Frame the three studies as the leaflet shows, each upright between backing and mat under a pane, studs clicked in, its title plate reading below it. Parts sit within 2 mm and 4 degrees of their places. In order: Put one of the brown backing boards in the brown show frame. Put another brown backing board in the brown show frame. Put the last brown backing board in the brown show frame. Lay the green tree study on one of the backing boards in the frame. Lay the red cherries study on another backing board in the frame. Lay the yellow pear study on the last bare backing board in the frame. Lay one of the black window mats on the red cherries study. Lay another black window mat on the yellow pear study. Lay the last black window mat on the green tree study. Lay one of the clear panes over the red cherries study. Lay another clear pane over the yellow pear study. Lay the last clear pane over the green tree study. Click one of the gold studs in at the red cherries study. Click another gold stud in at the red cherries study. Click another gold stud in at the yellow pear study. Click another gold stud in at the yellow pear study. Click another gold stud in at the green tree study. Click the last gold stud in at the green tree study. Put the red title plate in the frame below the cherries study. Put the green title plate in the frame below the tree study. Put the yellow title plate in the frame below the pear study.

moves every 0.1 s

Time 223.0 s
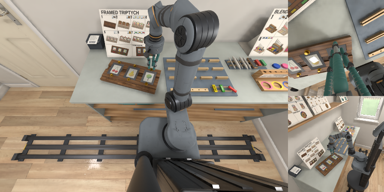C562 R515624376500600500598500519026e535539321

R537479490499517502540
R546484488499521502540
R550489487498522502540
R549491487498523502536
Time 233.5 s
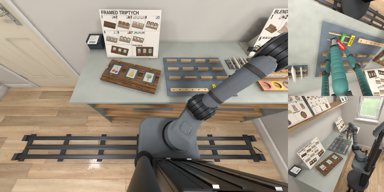C562 R636623344480598498452489413065e600548315

R448490515505480498500
R447492514505479498500
R447493513505479497500
R447493513504478496500
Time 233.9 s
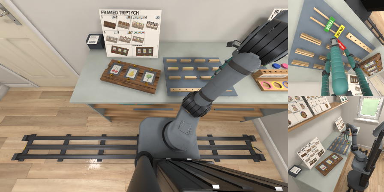C562 R614619350486599501480498402065e579540313

R447494512504477496500
R447495511504476496500
R446496511504476496500
R446496510504475496500e469497483
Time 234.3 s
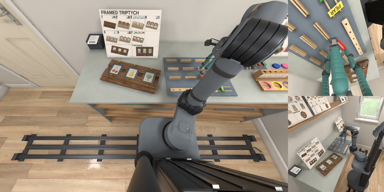C562 R591617356492600503516504401065e560537307

R446497508503474496500e474499482
R447497506503474496500
R445498506502473496500
R445499505502473495500
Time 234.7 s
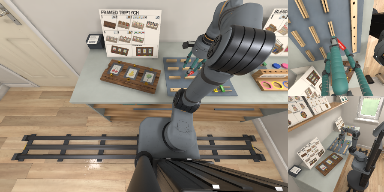C562 R570616359498600505548506413065e549537299

R446499504502473495500
R446499503501473495500
R446500502500472495500
R445501501500471495500
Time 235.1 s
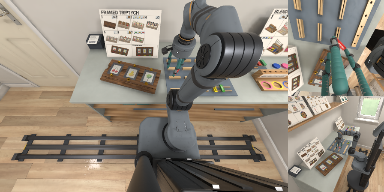C562 R544615360505600508583500444065e542537296

R445501500500471496500
R445501499499471497500
R445501499498471498500
R445502497498470498500
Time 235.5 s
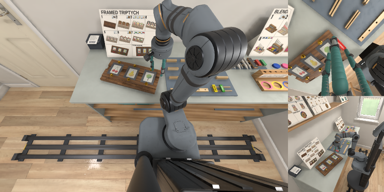C562 R520616360507599509599494484065e535537299

R444502497498470498500
R445502496498471499500
R446502496498471499500
R446503495499471499500
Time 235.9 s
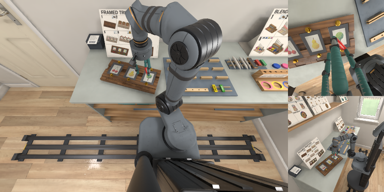C562 R496617359507599509595490529065e526537305

R446504494499472498500
R445504493498472498500
R445505493498473499500
R446506494498474499500
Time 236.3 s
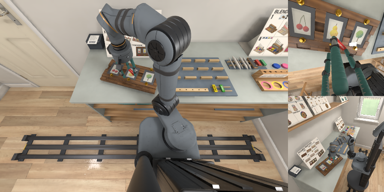C562 R472619356507599509574489566065e511538311

R447507493499475499500
R447508493499477499500
R449509493499478499500
R455511495499481500500
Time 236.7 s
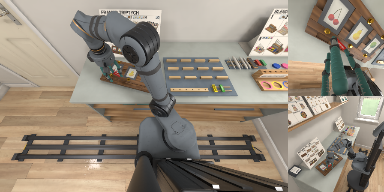C562 R450622353508599509546489588065e494544315

R463513496499485500500
R475513498500490500500
R485512499500494501500
R493508500500496501500
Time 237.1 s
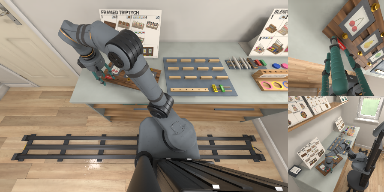C562 R438628351507599509531489595065e484548316

R499504501
hold
hold
hold
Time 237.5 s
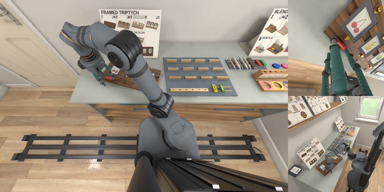C562 R437629351506599509529490595065e484549316

hold
R501505501
R501510501
R500511500
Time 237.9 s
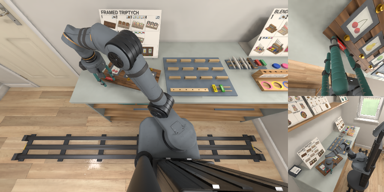C562 R438631352507599509529490595065e484549316

R500507500
R500503499499500500500
R499501500498500501500
R499500501495500504500
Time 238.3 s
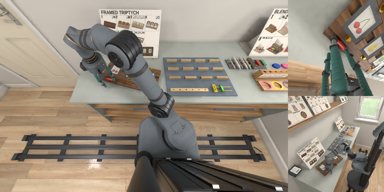C562 R437633352506600507529492595065e483549317

R500500501492500506500
R501501501494500505500
hold
R500502500
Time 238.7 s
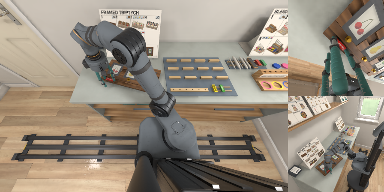C562 R438633352500600500530500595065e486549320

R500501500
hold
hold
R500501500500500500514
R500501500500500500509
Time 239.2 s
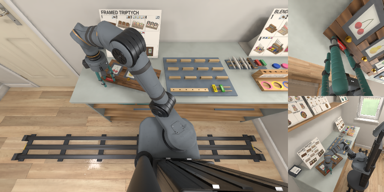C562 R438633352500600500530500595066e486549320

hold
hold
hold
hold
R500498500
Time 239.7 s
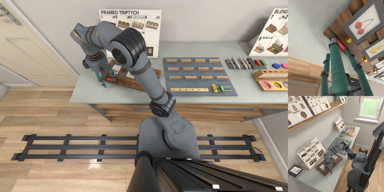C562 R438633352500600500530500595074e486549320

R500495500
R500493500
R502491500500501500500
R512486499500507500500
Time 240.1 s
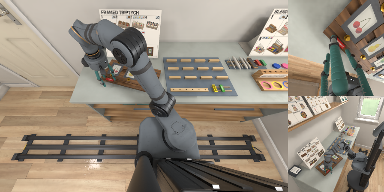C562 R438630352500600500531500595074e487549320

R525480498500515500503
R540480498500521500500
R549484497499525499500
R553488496499528499500
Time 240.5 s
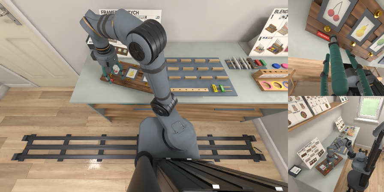C562 R456622351500600500560500580077e500542316

R555490496500530499500
R554492496500531499500
R551493496499531499500
R549495496499531499500
